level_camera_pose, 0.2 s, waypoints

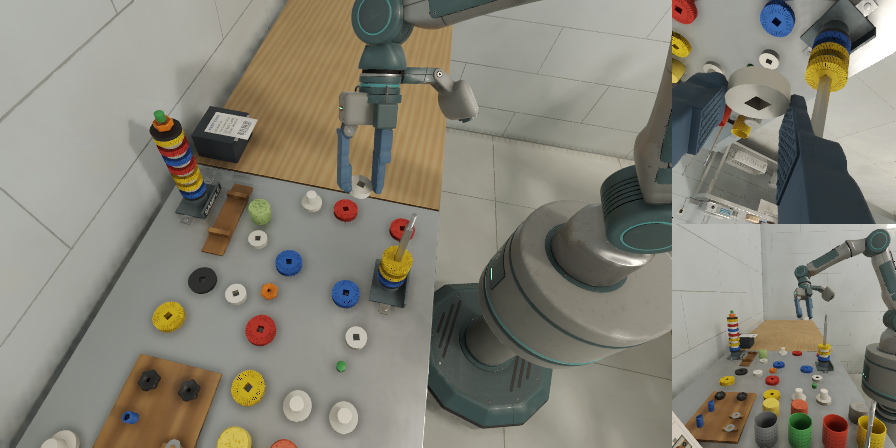R 83 471 395, 1 83 -55, 98 9 16, 40. Camera 714, 3 83 55, 100 -4 0
R521618349501583445598509516040

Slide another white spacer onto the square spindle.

R530608340509583445595509530026
